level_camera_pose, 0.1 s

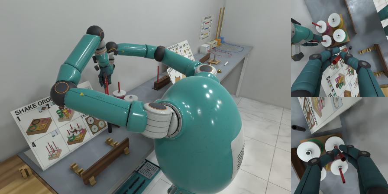R -253 502 1084, -27 96 3, -65 -21 73, 1, tips 0 -10 145, 12 7 145, -12 11 147. L -195 380 927, 7 94 33, 44 27 -86, 1, tips 0 9 146, 12 -7 146, -12 -11 148. Base. Camera 722, 0 48 88, 100 0 0
R437626521473596503435479573001t500500500i500500500m500500500 L451595482507594533544527414001t500500500i500500500m500500500 B500500500

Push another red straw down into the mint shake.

R437632521473596503435479573000t500502499m500496499 L451595482507594533544527414000t500496499m500505498
